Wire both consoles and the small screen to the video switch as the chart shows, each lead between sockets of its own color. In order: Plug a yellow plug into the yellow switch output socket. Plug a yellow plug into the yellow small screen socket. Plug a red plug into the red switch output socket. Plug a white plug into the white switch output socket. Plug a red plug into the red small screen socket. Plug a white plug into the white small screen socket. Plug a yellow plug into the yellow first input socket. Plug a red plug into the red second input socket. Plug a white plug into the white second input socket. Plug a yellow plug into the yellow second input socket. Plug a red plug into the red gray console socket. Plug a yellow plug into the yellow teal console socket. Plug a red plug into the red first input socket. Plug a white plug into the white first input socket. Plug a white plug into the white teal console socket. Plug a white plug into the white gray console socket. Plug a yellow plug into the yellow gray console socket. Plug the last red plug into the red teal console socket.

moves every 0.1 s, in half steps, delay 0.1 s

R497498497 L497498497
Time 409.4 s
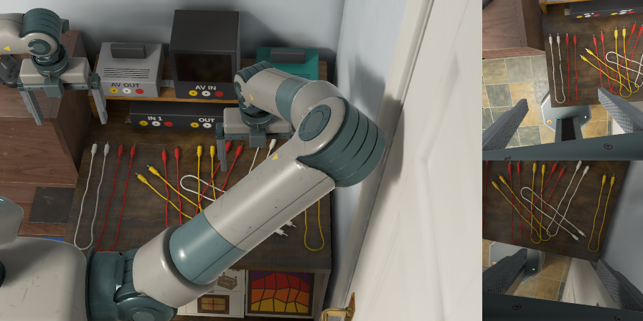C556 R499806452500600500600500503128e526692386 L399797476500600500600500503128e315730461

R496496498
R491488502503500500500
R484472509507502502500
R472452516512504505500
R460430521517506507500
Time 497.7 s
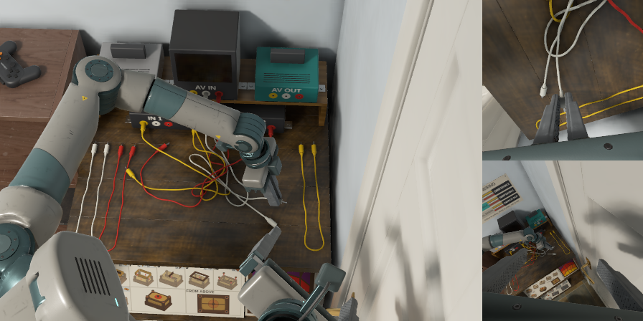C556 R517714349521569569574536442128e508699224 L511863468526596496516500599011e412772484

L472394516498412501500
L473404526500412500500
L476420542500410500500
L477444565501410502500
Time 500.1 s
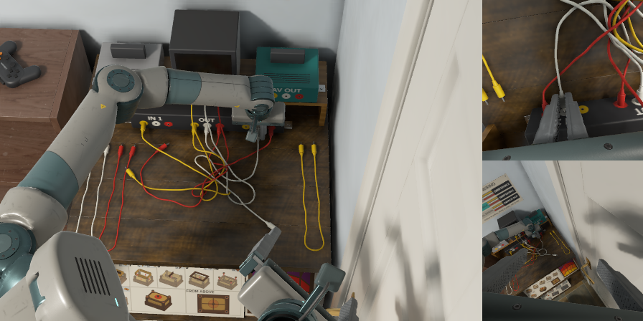C556 R517714349521569569574536442128e508699224 L501874522501597525400500504011e424780480

hold
hold
hold
L499498514
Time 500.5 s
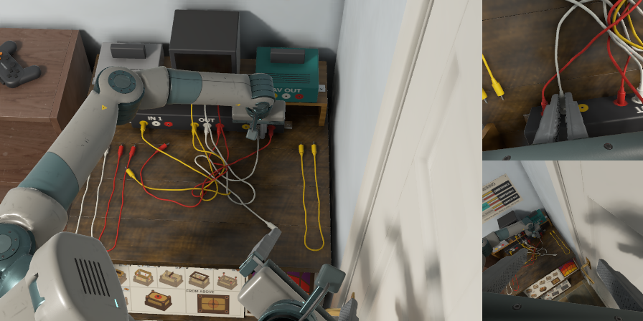C556 R517714349521569569574536442128e508699224 L501874523501597524400500504011e425780480

L500498524
L501498528
L499498530
L501498528
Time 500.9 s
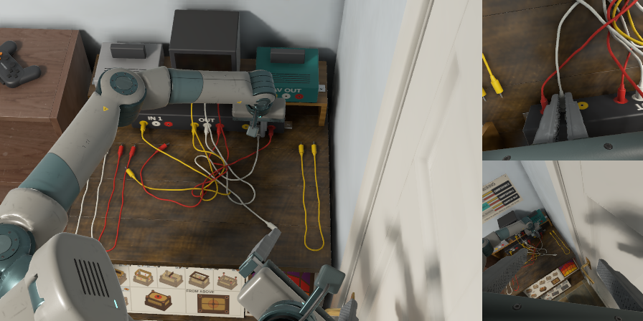C556 R517714349521569570574536442128e508699224 L501874525500597523400499504011e427781479

L500498518
L499498508
L499498498
L499498496
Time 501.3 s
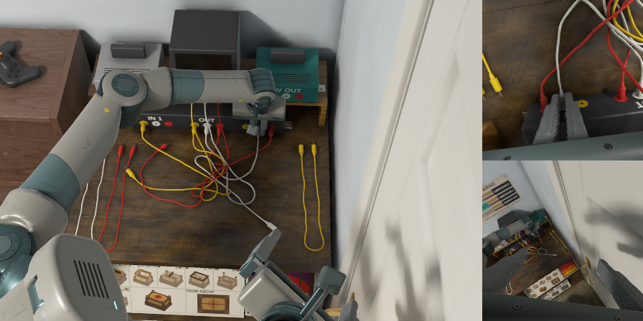C556 R517714349521569569574536442128e508699224 L501874525500597523400499504011e427782479

hold
hold
hold
hold
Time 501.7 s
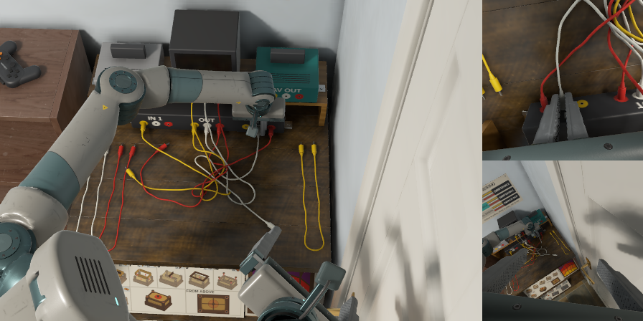C556 R517714350521569569574536442128e508699224 L501874525501597525400500504011e426781480

hold
L499498498500500500510
L499498498500500500509
hold
L497498500
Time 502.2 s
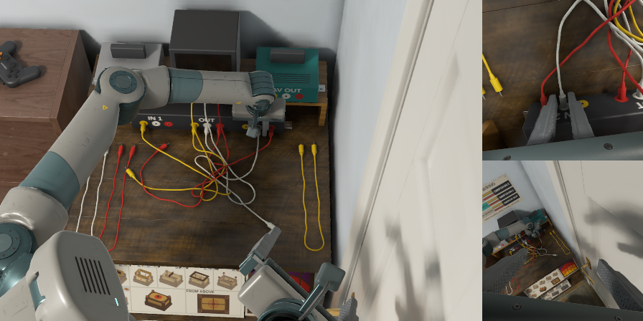C556 R517714349521569569574536442128e508699224 L501874525501597525400500504020e426781480

hold
hold
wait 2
L498476494
L498454489
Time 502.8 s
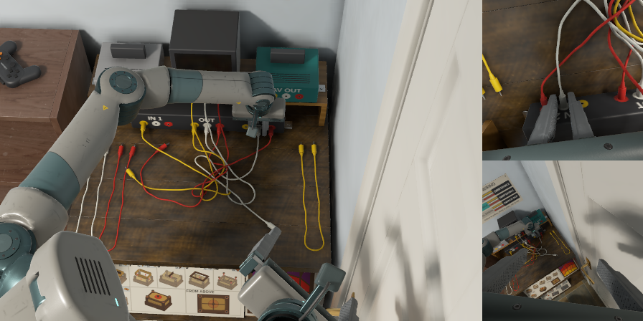C556 R517714349521569569574536442128e508699224 L501874525501597525400500504020e425780480

L499424480
L496404474502500499500
L497386469503500500500
L501378465
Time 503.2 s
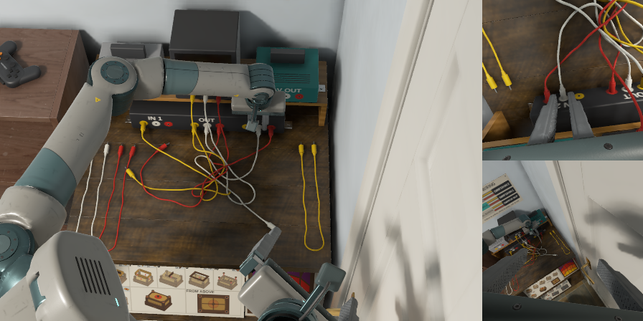C556 R517714349521569569574536442128e508699224 L501862522501597526400500504020e423774481

L519382455503498500500
L544398444503498500500e534436487
L571430433503498500500e564456476
L593460427504498502500
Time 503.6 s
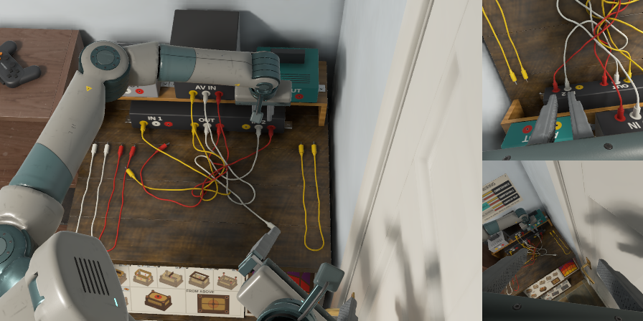C556 R517714349521569569574535442128e508699224 L505844515501596528400500503020e421763481

L606488424
L608508430503498500500
L591542453504498499500
L570576479
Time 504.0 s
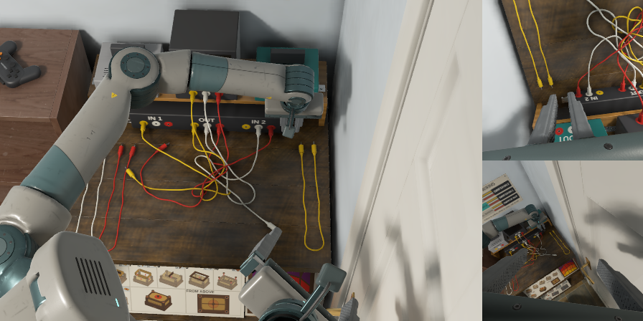C556 R518714349521569569573536442128e508699224 L525843502500595530400499502020e441762473

L538598507504500499500
L517602522504500499500
L502586527
L498564523
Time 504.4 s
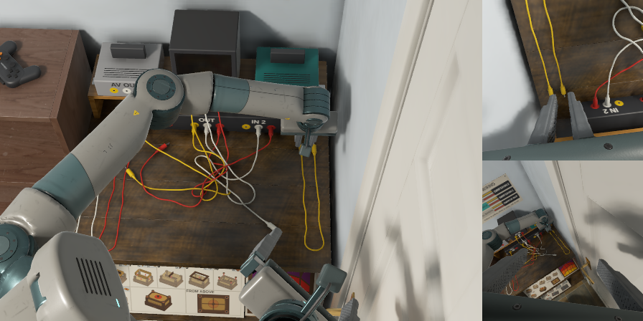C556 R517714349521569569573536442128e508699224 L530858504500595531400499502020e448771469

L496536514
L497518505502500499500
L497504503
hold
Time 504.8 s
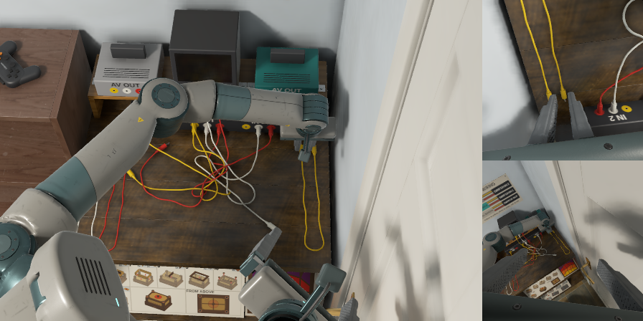C556 R517714349521569569573536442128e508699224 L530864506500595532400500502020e449776468

hold
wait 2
L497512515502498499500
L498530531
L497552539500496500500
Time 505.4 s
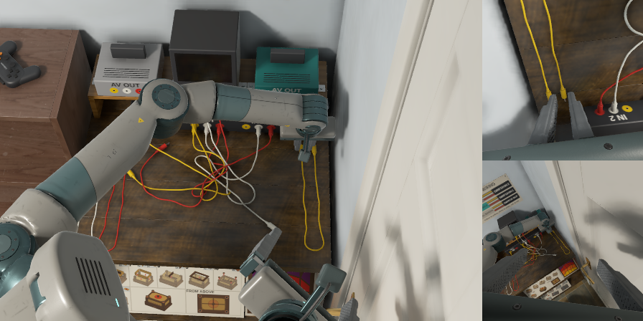C556 R517714349521569569574536442128e508699224 L530865507500595533400500501020e450777468

L497564539
L497564527
L496556514
L498534504
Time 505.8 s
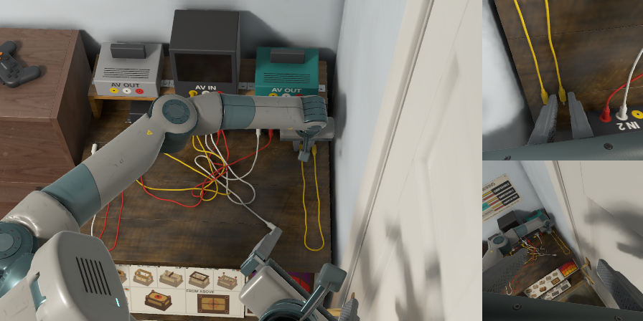C556 R518714349521569569573536442128e508699224 L530877513499595532400499500020e454787464

hold
hold
L496500498502500499500
L496500498502500499480
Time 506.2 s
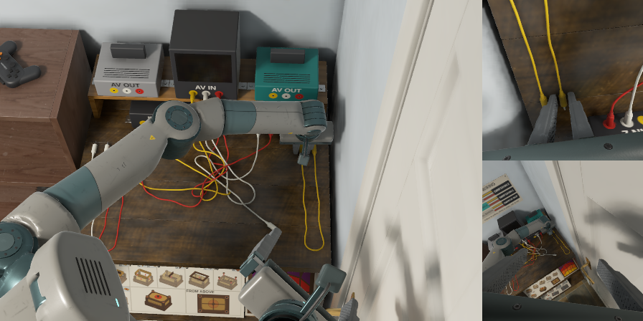C556 R517714349521569569573536442128e508699224 L530879514500595532400500500020e455788463

hold
L497498500
hold
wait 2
L496476493
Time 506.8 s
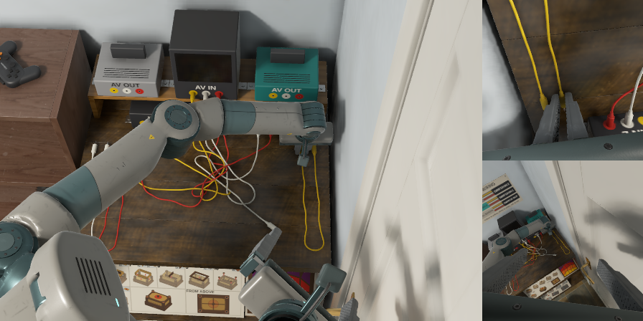C556 R517714349521569569573536442128e508699224 L530879514500594533400500500011e454788463

L497454484
L497424476
L498406467
L496390461
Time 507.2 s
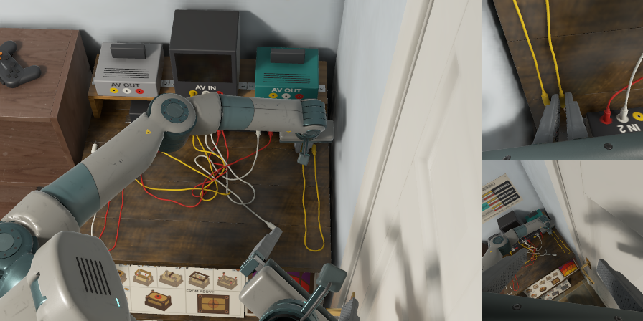C556 R517714349521569569573536442128e508699224 L530874512500594533400500500011e452784466

L495380457498502501500
L487374458e473414518
L474376461e465414520
L442400476e440422531
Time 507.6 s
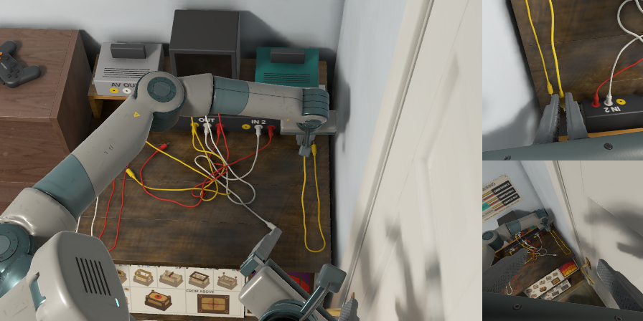C556 R517714349521569569574536442128e508699224 L529852504501594534400500501011e446767471

L406430492498502501500e406442544
L379462510
L365484519
L363502526
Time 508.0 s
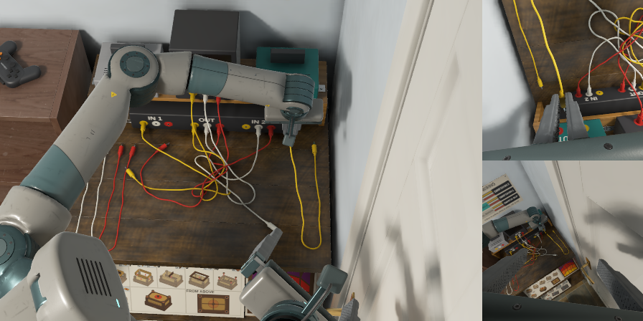C556 R517714349521569570574536442128e508699224 L518841503501594534400500502011e434759476

L372518529498502501500
L395550535
L426580540
L459608544500502500500e478560508
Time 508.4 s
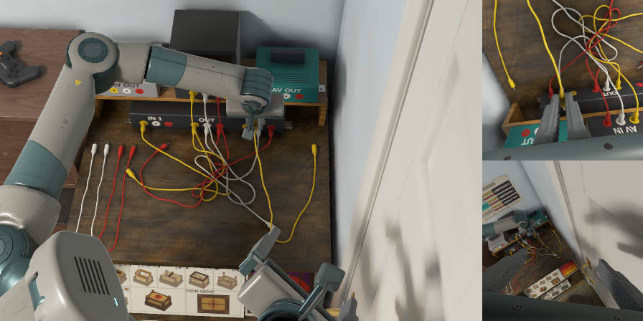C556 R517714349521569569574536442128e508699224 L495845508501594533400500503011e412761484

L481618545e505564503
L494618542
L499608538502502499500
L499582535
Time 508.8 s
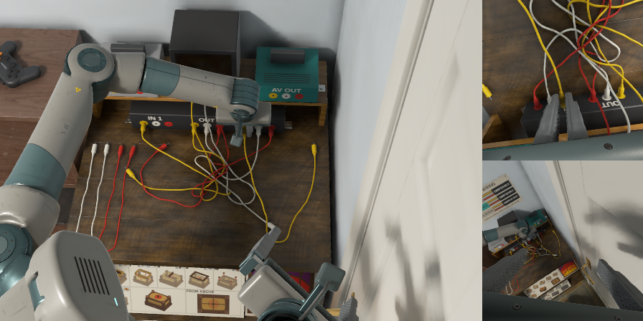C556 R517714350521569569573536442128e508699224 L492863515501595533400500504011e412769484

L499552533
L500524524
L500510516
L502502511
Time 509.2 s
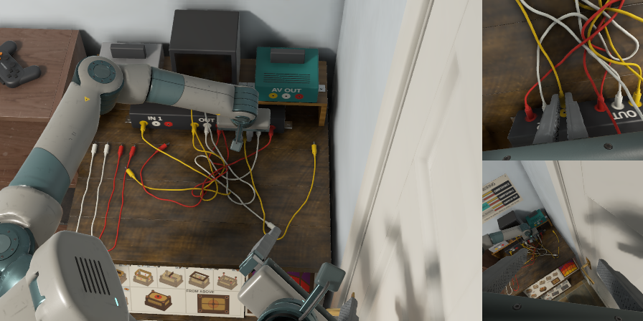C556 R517714349521569569574536442128e508699224 L492874521501594533400500504011e415777483

L501500510
L498498513
L498498513
L498498510
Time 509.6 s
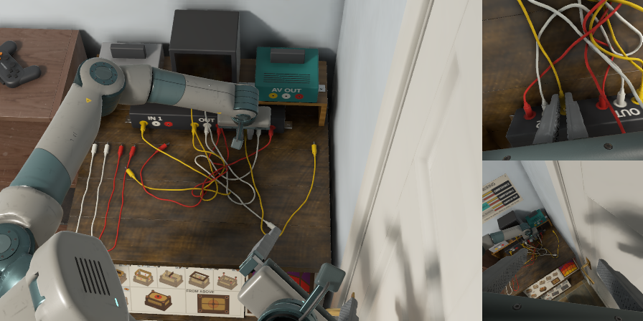C556 R517714349521569569574536442128e508699224 L493874523502594533400500504011e415777483

hold
hold
hold
L497498515
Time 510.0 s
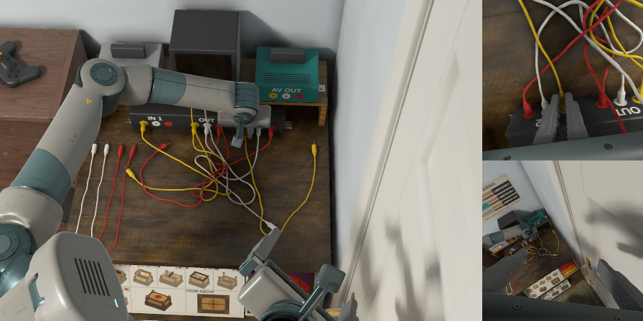C556 R517714349521569569574536442128e508699224 L493874523501595533400500504011e416778483

L497498524
L499498530
L499498530
L499498530
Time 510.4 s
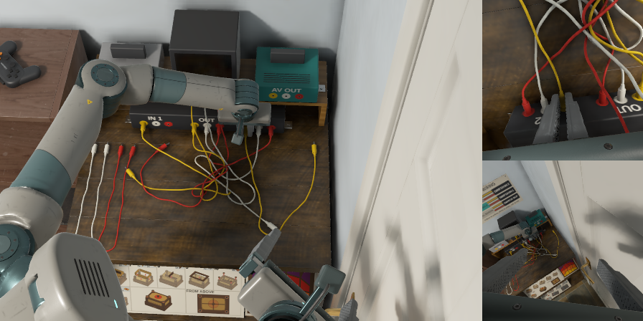C556 R517714349521569570574536442128e508699224 L493874526501595532400500504011e416778482

L499498520
L498498510
L497498500
L497498497
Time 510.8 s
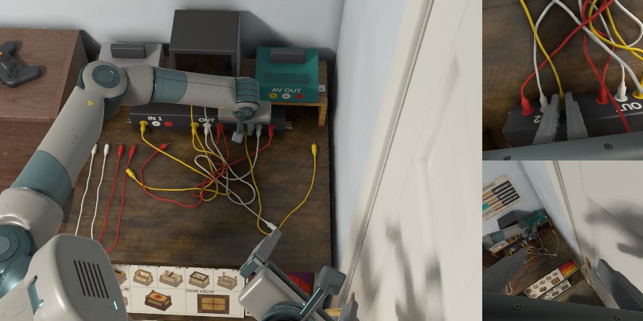C556 R517714349521569569573536442128e508699224 L493874526501595532400500504011e416778482

hold
hold
hold
hold
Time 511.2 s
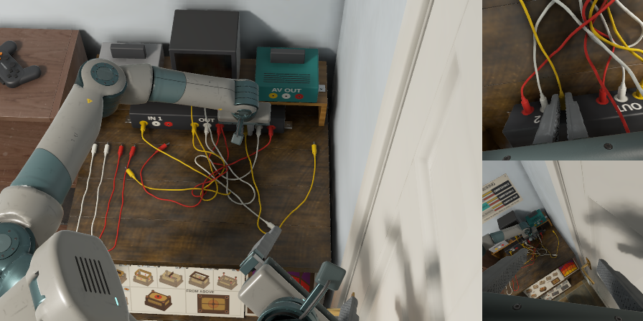C556 R517714350521569569574536442128e508699224 L493874526502594533400500504011e416778483

hold
L497496500500500500510
L497496500500500500509
hold
hold
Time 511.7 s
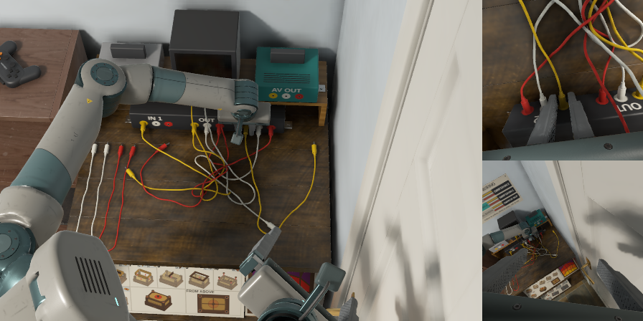C556 R517714349521569569574536442128e508699224 L493874526502594533400500504020e415778483

hold
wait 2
L498476491
L497452481498502501500
L497422466493512504500
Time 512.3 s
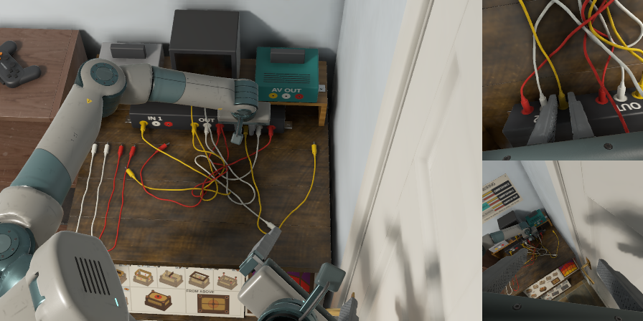C556 R517714349521569569574536442128e508699224 L493873525502594533400500504020e415776483

L496402450485522505500e478440508
Re501496502 L496382435477536510500e478428506
L487370427469544513500
L454380432465554520500
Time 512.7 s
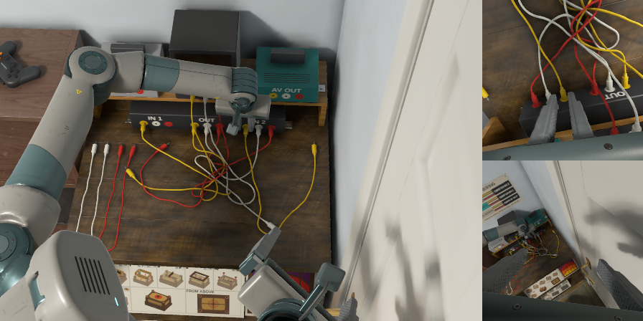C556 R517714349521569569574536442128e508699224 L492859519502596527401498515020e411768484

L415400444463558524500
L375436468464558526500
L351464481468556528500
L350478461469556532500
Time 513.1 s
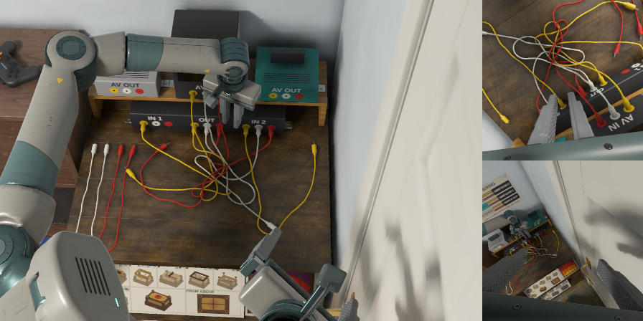C556 R517714349521569569574536442128e508699224 L481842510496600509411492545020e403759485

L361482435472556535500
L385506428477548531500
L404534441483538526500e472508501
L430552468489522518500e483520502
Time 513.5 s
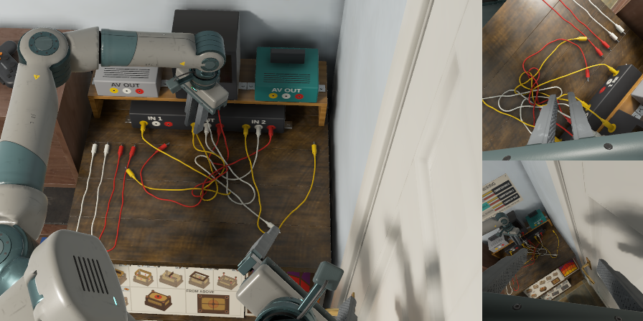C556 R517714349521569569574536442128e508699224 L457840501478597497433487574020e389759485

L455552488494512511500
L476536500
hold
hold
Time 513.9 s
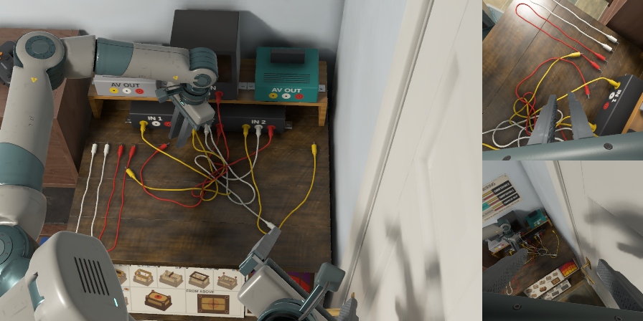C556 R517714350521569569574536442128e508699224 L449848498471596495440486579020e388761486

hold
hold
hold
L499498498
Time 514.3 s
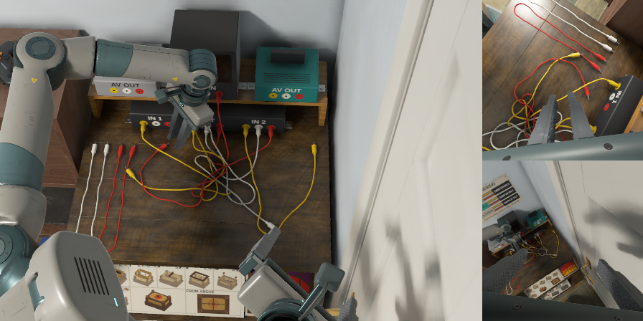C556 R517714349521569569574536442128e508699224 L449849498471596495440486579020e388761486

hold
L499498498500508500500
L497500500500516500500
L496504501499530498500
L494506502499544498500
L494508505499560498500
